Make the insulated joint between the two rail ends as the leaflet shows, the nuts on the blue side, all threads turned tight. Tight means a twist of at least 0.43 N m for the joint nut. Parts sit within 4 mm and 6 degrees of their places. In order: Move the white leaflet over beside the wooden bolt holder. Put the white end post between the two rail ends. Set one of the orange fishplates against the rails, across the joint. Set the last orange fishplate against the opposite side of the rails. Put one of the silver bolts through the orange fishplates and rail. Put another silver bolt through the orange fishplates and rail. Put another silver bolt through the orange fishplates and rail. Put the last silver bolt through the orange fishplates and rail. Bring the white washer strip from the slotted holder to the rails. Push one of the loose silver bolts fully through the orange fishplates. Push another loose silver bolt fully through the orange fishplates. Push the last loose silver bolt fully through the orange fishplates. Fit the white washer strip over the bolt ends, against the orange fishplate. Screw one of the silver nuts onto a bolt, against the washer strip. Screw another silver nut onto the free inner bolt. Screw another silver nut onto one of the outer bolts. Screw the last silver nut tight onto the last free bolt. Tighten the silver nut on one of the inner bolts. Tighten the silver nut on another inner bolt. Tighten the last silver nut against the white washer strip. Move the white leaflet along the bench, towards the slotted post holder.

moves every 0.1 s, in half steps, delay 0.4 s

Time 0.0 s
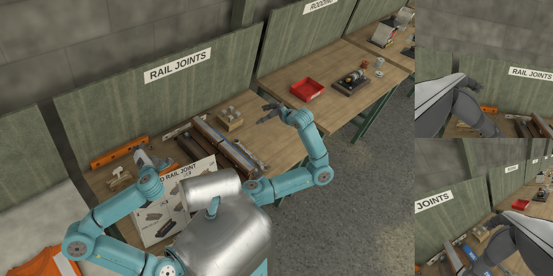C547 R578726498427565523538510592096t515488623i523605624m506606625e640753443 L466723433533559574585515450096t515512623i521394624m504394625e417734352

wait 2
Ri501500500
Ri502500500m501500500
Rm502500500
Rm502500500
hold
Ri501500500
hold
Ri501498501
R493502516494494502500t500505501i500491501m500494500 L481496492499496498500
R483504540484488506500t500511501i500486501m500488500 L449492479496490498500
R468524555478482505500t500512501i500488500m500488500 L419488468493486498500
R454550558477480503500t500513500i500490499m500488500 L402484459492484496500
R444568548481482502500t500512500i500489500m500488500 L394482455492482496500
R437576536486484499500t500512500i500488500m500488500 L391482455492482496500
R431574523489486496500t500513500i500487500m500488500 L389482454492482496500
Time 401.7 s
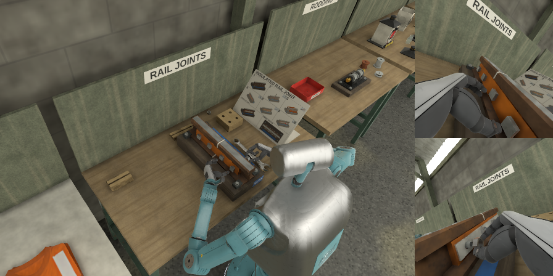C547 R578803499420532449440466572009t515530624i515563626m507545562e701788497 L542804482570534563567500426072t515497624i524410626m507410626e514816366

hold
hold
hold
Lt502500500
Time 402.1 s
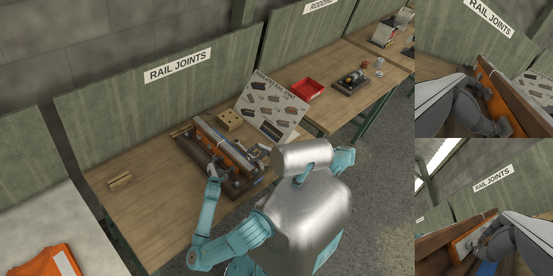C547 R578803498420532449440466572009t515530624i515563626m507545562e701788497 L545804485569534563567500426072t514497624i524410626m507410626e517818371

hold
R499502498
R495502497500498503500
R491502495 Lt503499500
R489502496
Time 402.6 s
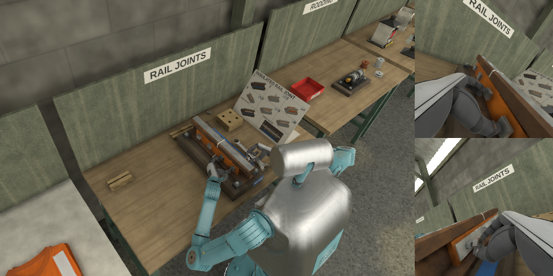C547 R578803498420532449440466572009t515530624i515563626m507545562e701788497 L545804485570534563567500426072t514497624i524410626m507410626e517818371

R491502495
R491502495
R491500492
R491500492
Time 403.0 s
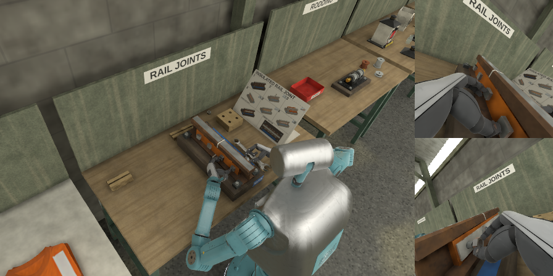C547 R577804498420531448440466572009t515530624i515563626m507545562e700789497 L545804485570534563567500426072t514497624i524410626m507410626e517818371

R492500494
R492500494 Lt503500501
R492500494
R493500495
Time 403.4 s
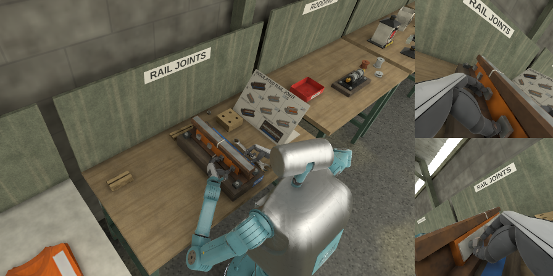C547 R574804496420531448440466572009t515530624i515563626m507545562e698792497 L545804485570534563567500426071t515496624i524410626m507410626e517818371

L504500502
Lt504500500
hold
hold
